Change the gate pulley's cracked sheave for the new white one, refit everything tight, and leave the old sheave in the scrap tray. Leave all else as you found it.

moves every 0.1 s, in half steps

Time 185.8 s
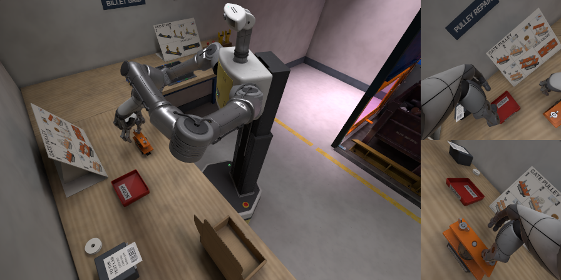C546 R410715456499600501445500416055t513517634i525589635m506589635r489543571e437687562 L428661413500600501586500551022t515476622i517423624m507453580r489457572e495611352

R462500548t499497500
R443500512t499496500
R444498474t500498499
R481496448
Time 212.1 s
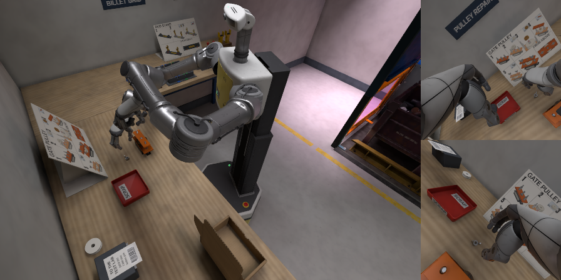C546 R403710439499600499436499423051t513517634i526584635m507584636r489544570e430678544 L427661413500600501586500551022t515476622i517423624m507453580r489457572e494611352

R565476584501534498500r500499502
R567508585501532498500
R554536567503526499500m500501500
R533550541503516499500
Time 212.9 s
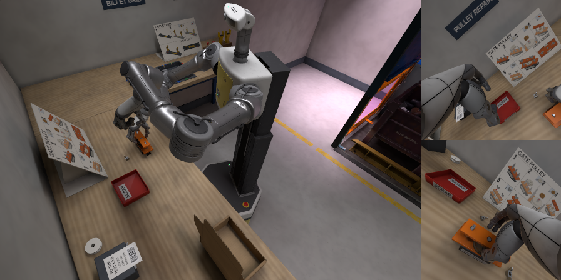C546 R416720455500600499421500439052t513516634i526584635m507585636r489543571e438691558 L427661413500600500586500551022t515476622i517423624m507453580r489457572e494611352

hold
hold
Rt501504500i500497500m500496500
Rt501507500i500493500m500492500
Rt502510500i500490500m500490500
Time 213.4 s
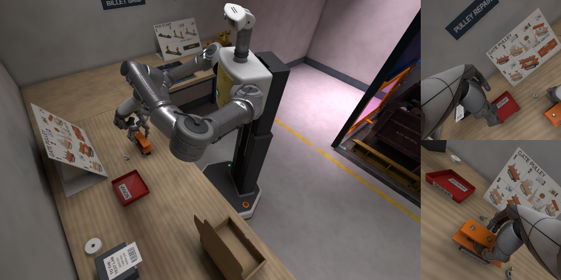C546 R416720455500600500421500439045t514520634i526581635m507581636r489543571e438691557 L427661414500600500586500551022t515476622i517423624m507453580r489457572e494611352

Rt502510500i500490500m500494499
Rt500498500i500495500m500494500
Rt500501500i499500500m499499500
Rt501517496i499493498m499492497r500501498
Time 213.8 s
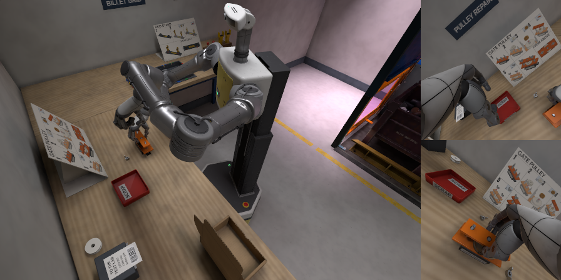C546 R416720455500600500421500439036t514522634i526574636m507574636r489543571e438691557 L427661414500600500586500551022t515476622i517423624m507453580r489457572e494611352

Rt504534490i498485496m499486494r500500497
Rt505543482i498480493m499480491r500500497
R501498503t505542483r500500497
R501490503t505542483i498478493m499479491r500500497e494490499
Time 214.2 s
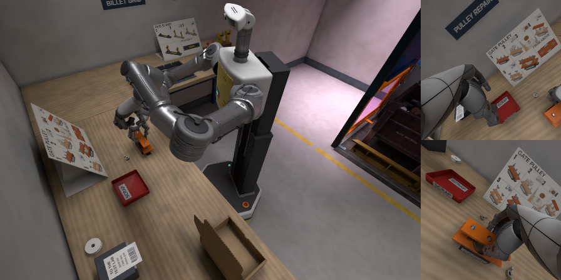C546 R417720455500600500421500439032t514526634i526573635m506573635r489544568e438691558 L427660414500600500586500551022t515476622i517423624m507453580r489457572e494611352

R502478501t505542483r500500497e488482496
R502468501t504540484i497480493m500480492r500500497
R502464501t503535487i497483494m500483493r500501497
R499460502t502531490i497485496m499485495r500501497
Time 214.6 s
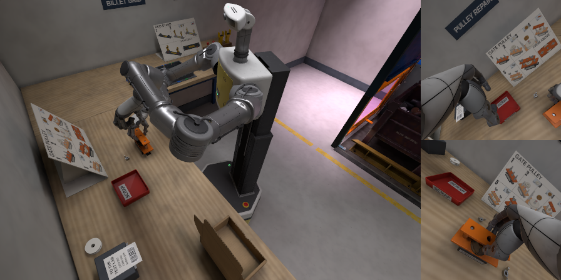C546 R417715455500600499421500439032t514525634i526573635m508573635r489544564e436687557 L427661414500600500586500551022t515476622i517423624m507453580r489457572e494611352

R496450504t502528491i498487496m499487495
R475448514t502525493i498487497m499487496r500501498 L499510511
R441456529t501523494i499488497m499488496 L494530530
R418464539501502498500t501523494r499501499 L490552551498498499500
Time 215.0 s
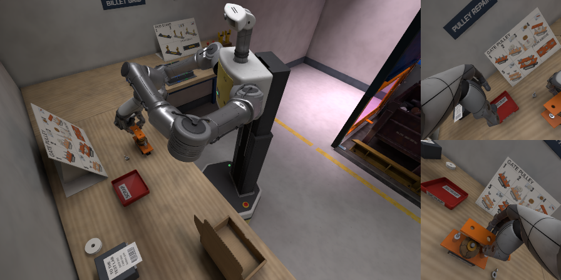C546 R410705458500600500421500439032t514525634i525573636m507574636r489545561e433681560 L427664416500600501586500551022t515476622i517423624m507453580r489457572e491612354

R409466544t501525493r499501499 L484570568
R411466545t502528492i498486496m500486495 L482580576
R411466545t502532490i498484495m500484494 L485582575499498502500
R411464543t503533489i498483495m499484493 L486580573
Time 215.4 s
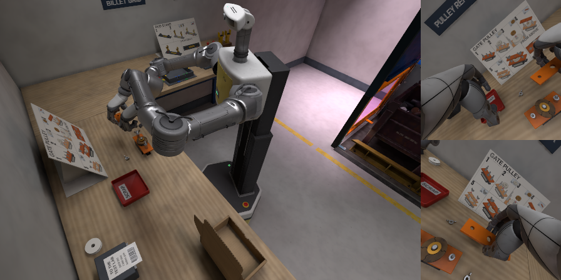C546 R389699468501600500420501440032t514525634i526573635m507573636r488546560e431673566 L422681432500600499585500553022t515476622i517423624m507453580r489457572e476621365

R412464541t503533489e491460518 L486580573502498501500
R424470536t502533489 L486582573502498501500
R441474529t503534489 L484582572
R466484519499502502500t502533489 L486572564
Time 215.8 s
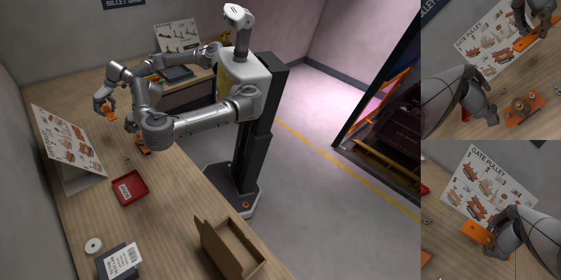C546 R372693476501600500420501440032t514525634i526573635m507573635r488546560e429665569 L419699448501600500584500554022t515476622i517423624m507453580r489457572e464633380

R487488507t502532489i498484495m500485494 L490556551501498503500
Rt502531490i498485496 L496532531
Rt502531490 L502512510
Rt502530491m499486495
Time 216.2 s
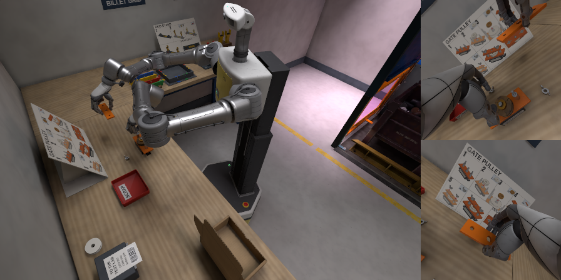C546 R370692477501600499420500440032t514525634i526573636m508573635r488546560e429665570 L417708456500600500584500555022t515476622i517423624m507453580r489457572e460639388

Rt502530491i498486496 L504498497500500500500
Rt502529491
Rt501528492m499486495
Rt501527492i498487496m499487495
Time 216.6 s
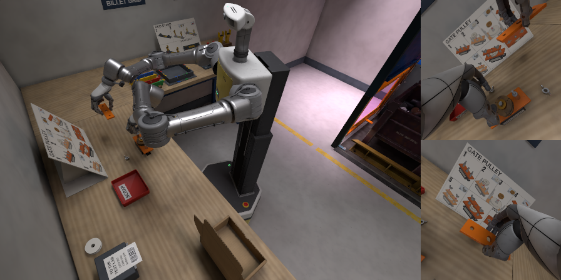C546 R370692477500600500420500440032t514525634i526573636m508573636r488546560e429665570 L417708456500600499584500555022t515476622i517423624m507453580r489457572e460639388

Rt501527492
R506494496t501527492 L505496498
Rt501527492 L505494498
R504496497t502528492
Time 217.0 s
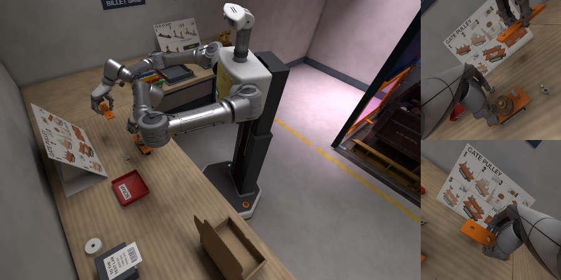C546 R371692477500600500420500440032t514525634i526573635m508573636r488546560e429665569 L417708456500600499584500555022t515476622i517423624m507453580r489457572e460638388

Rt502528492i498486496m499486495
Rt502528492
Rt502528492 L503502499
Rt502528492 L503520499
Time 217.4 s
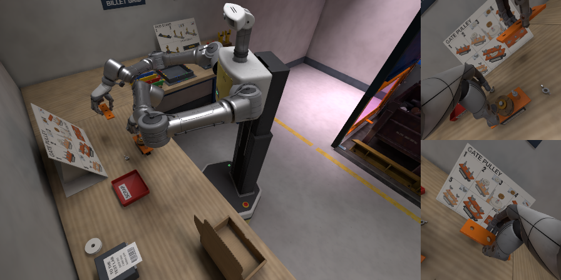C546 R370692477500600500420500440032t514525634i526573635m508573636r488546560e429665569 L417708456500600499584500555022t515476622i517423624m507453580r489457572e460638388

Rt502528492 L504540497
Rt502528492i498487496m499487495 L502550496
Rt502528492 L501552498502502501500
Rt502528492 L503542499
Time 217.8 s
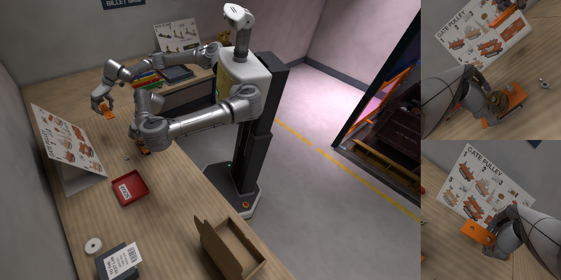C546 R370692477500600500420500440032t514525634i526573635m508573636r488546560e429665569 L417720455500600500584500554022t515476622i517423624m507453580r489457572e460645388

Rt502528492 L505530498e503528504
Rt502529491i498486496 L504516500e502520501
Rt502529491 Le501506498
Rt502529491m498486495
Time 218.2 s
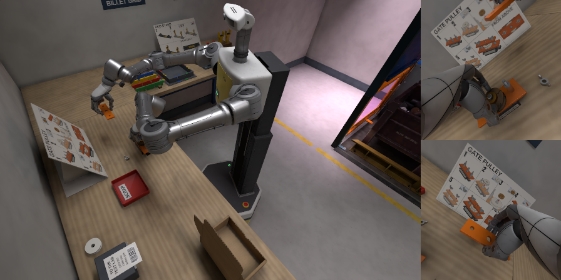C546 R370692477500600500420500440032t514525634i526573635m508573636r488546560e429665569 L417723455500600500584500554022t515476622i517423624m507453580r489457572e461648388

Rt502530491
Rt502530491 Lt500498500i500502500
Rt502530491 Lt501495500i501505500
Rt502530491
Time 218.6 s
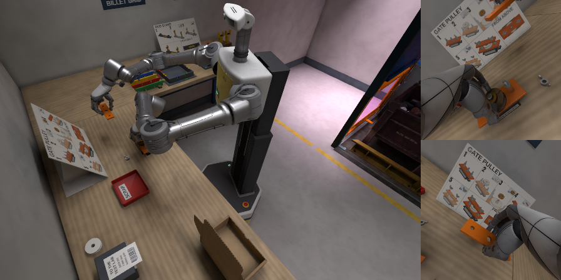C546 R370692477500600500420500440032t514525634i526573635m506573636r488546560e429665569 L417723455500600500584500554017t516473622i518426624m507453580r489457572e461648388

Rt502530491 Lt501495500i501505500
Rt502530491 Lt501496500i500505500
Rt502530491 Lt501496500i500505500
Rt502530491 Lt501496500i499500500
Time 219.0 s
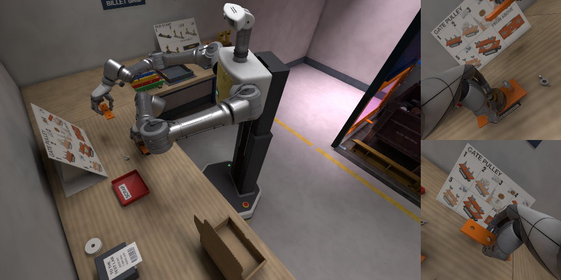C546 R370692477500600500420500440032t514525634i526573635m506573636r488546560e429665569 L417723455500600500584500554011t516469622i518430624m507453580r489457572e461648388

Rt501530491 Lt500498500i500502499r500500499
Rt501530491 Lt500496499i501505498m500500498r500500497
Rt501530491 Lt500497499i501506498m500500496r500500497
Rt501530491 L503498499t500496499i501506498r500500497
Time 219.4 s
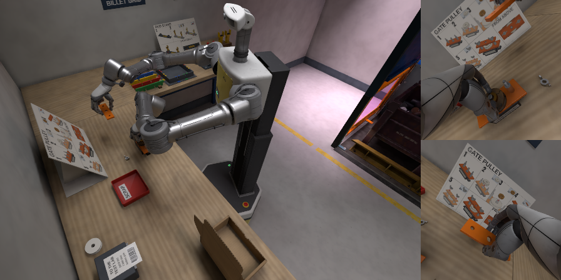C546 R371692477500600500420500440032t514525634i526573635m506573636r488546560e429665569 L417723455500600500584500554009t517468622i518431623m507453577r489457569e461648388

Rt501530491 L503488499t500495499m500500497r500500497
Rt501530491 L503478499t500495499m500500497
Rt501530491 L503470499t500494498i501505498m500500497r500499498
Rt501530491 L503468499t500494498m500500497r500499497
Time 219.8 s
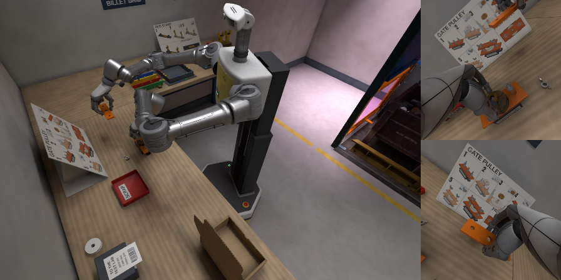C546 R370692477500600500420500440032t514525634i526573635m506573636r488546560e429665569 L417718455500600500584500554009t517468622i518432623m507453573r489456566e461645388

Rt501530491 L504460497t500496499i500503499
Rt501530491 L509452491t500496499r500499499
Rt501530491 L529460461500496500500t500496499
Rt501530491 L548478430500492500500t500496499e536492433
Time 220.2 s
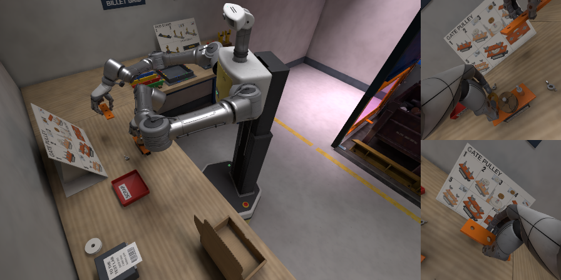C546 R370692477500600499420500440032t514525634i526573635m506573636r488546560e429665569 L421710450499600500583500556009t517468622i518431624m507453572r489455564e462639384

Rt500530491 L559490409500492500500t500496499i501504499
Rt500530491 L562500403501492498500t500495499i501505499
Rt500530491 L558514415499492497500t500495498i501506498m500499499r500500499
Rt500530491 L548534430498494499500t500494498i501507497m500499498r500499498
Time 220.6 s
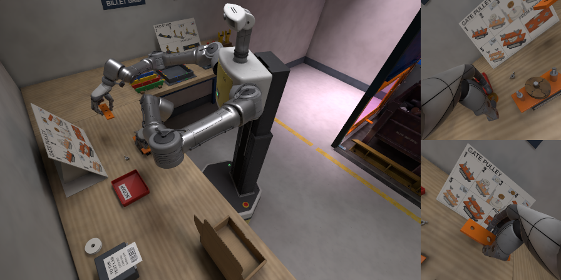C546 R371692476500600500420500440032t514525634i526573635m506573636r488546560e429665569 L433711430499600501580500560009t517467622i518432624m507452571r489455563e474638366

Rt500530491 L529566461498496499500t500493498m500499497r500499497
Rt500530491 L513594484t500492498i501508497
Rt500530491 L504596497t500492498
Rt500530491 L503580499t500492498m500500499
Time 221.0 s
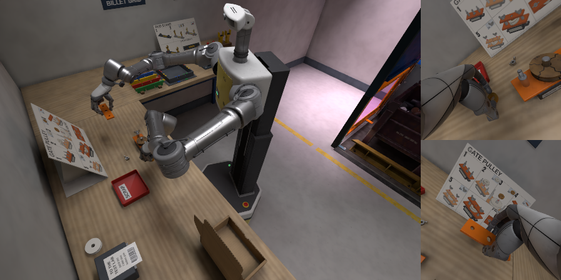C546 R370692477500600500420500440032t514525634i526573635m506573636r488546560e429665569 L435731427501600500579500561009t517467623i518432624m507452568r489454561e477649364

Rt500530491m500486495 L504556502t500492497
Rt500530491 L504534500t500492497
Rt500530491 L504516502t500492497
Rt500530491 Lt500495498i501506497
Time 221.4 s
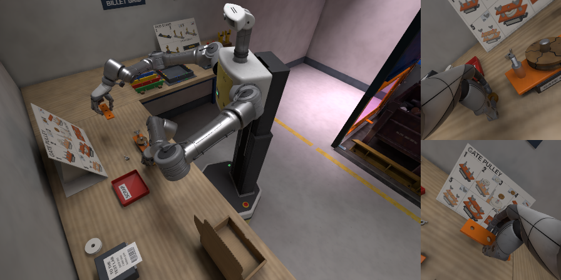C546 R371692477500600500420500440032t514525634i526573635m507573636r488546560e429665569 L435738427500600500579500561009t517467622i518431624m507452568r489454561e477655365

Rt499529491 Lt500497499i501504498m500500501
Rt499529491 Lt500497499m500500503r500501502
Rt499529491 Lt500496499m500501503
Rt499529491 Lt500496499r500501502
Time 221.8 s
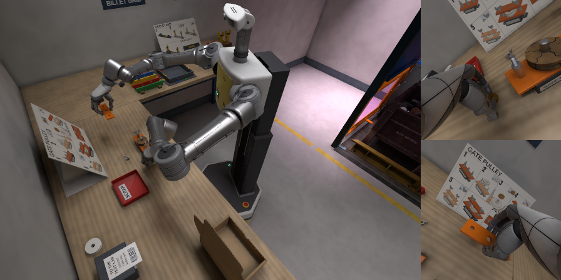C546 R371692477500600500420500440032t514525634i526573635m507573636r488546560e429665569 L435738427500600500579500561009t517468622i518432624m507453571r489455563e477655365

Rt499529491
Rt499529491
Rt499529491 L502498501
Rt499529491 Lt500496499m500500501r500500501
Rt499529491
Rt499529491
Rt499529491 Lt500498499i500502499
Rt499529491 Lt500500499i500500501m500500499r500500499
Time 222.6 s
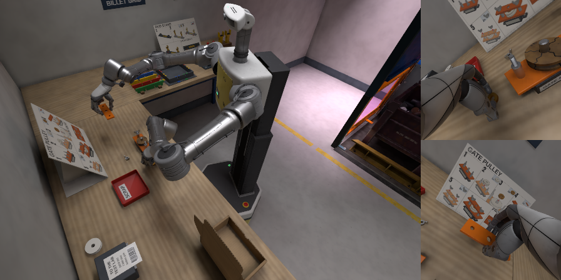C546 R371692477500600500420500440032t514525634i526573635m507573636r488546560e429665569 L435738427500600500579500561009t517468622i518432624m507453572r489455564e477655365

Rt499529491 L503496499t500501500i500499500
Rt499529491
Rt499529491 L502484501t500502500i500497499m500500502r500500501
Rt499529491 L502462501t499505500i499494500m500501505r500501505
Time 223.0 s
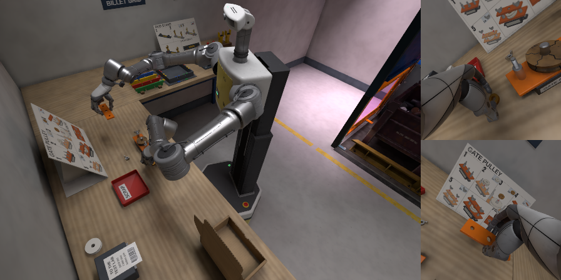C546 R370692477500600500420500440032t514525634i526573635m507573636r488546560e429665569 L435735427500600500579500561012t516470622i518430623m507453572r489455564e477654365

Rt499529491 L502434501t499508500i499491500m500500506r500501506
Rt499529491 L504408500t498510500i498491500m500500506r500501505
Rt499529491 L499398506t499507500i499494500r500500503
Rt499529491 L490408520r500500502
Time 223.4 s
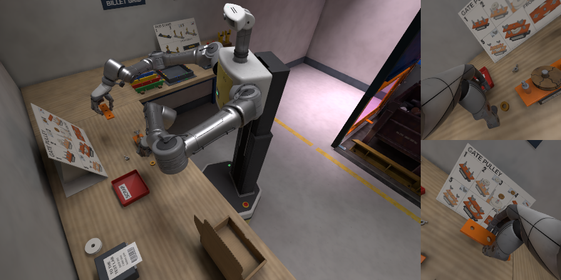C546 R371692477500600500420500440032t514525634i526573635m507573636r488546560e429665569 L434716428500600500579500561027t515480622i517419624m507453579r489456570e477642363

Rt499529491 L474434543500504500500m500500501
Rt499529491 L455468572500508500500
Rt498529491 L444490590501508498500
Rt498529491 L442498594500508500500e445518582
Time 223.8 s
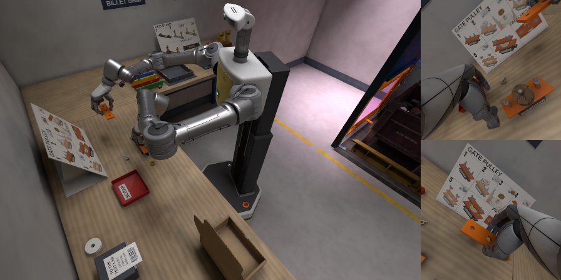C546 R370692477500600500420500440032t514525634i526573635m507573636r488546560e429665569 L424710444501600500582499557028t515480622i517419624m507453580r489456571e468638375

Rt498529491 L451500580499508502500
Rt498529491 L466500559
Rt498529491 L480498535502502501500
Rt498529491 L493498514
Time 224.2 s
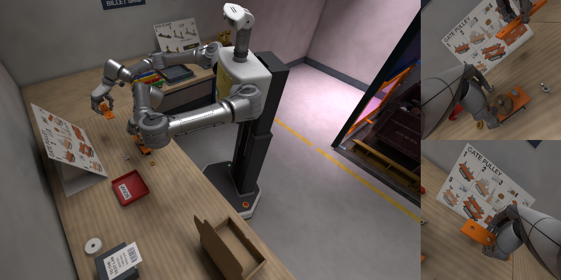C546 R371692477500600500420500440032t514525634i526573635m507573636r488546560e429665569 L417710456501600500584499555028t515480622i517419624m507453580r489456571e460640388

Rt498529491 L500498500501502503500
Rt498529491
Rt498529491
Rt498529491
Rt498529491
Rt498529491 Lt499502503i500496504m500500505
